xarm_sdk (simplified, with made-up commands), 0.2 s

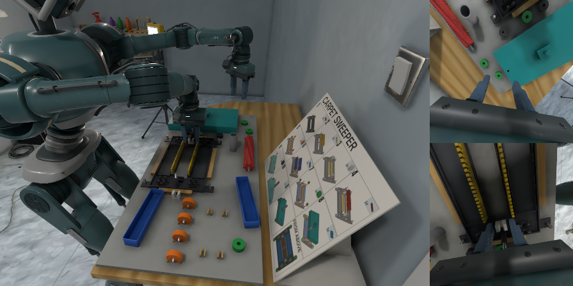R 371 99 44, 0 0 -100, -100 0 0, 34. L 532 262 162, 0 0 -100, -71 71 0, 49. Base. Camera 553 -662 543, -10 83 -55, 99 12 0
right.set_servo_cartesian([370.6, 99.2, 43.7, 179.9, 0.0, -89.8])
right.set_gripper_position(260)
left.set_servo_cartesian([532.3, 261.6, 162.1, 179.9, -0.1, -135.0])
left.set_gripper_position(378)
base.move(0.0, 0.0, 0.0)

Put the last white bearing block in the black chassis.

right.set_servo_cartesian([370.6, 99.2, 44.7, 179.8, -0.1, -89.8])
right.set_gripper_position(273)
left.set_servo_cartesian([532.5, 261.1, 162.2, 179.9, -0.1, -134.7])
